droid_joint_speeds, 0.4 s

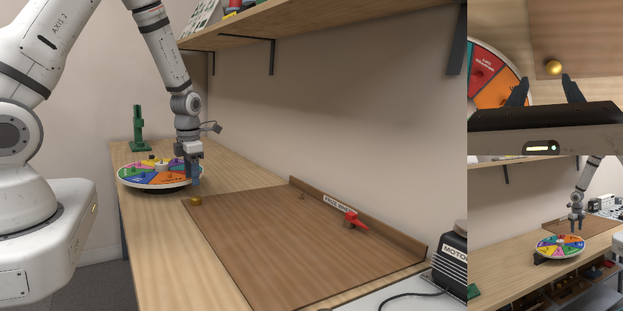R joints -36 28 125 -2 23 -153, 421 255 86, 7 4 -100, 18 -98 -2, 56. Torso joints 512. Camera 315 -546 374, 27 93 -26, 96 -27 3

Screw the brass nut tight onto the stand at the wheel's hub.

[0.11, 0.11, -0.09, 0.10, 0.12, 0.04, 0.49, 0.000]
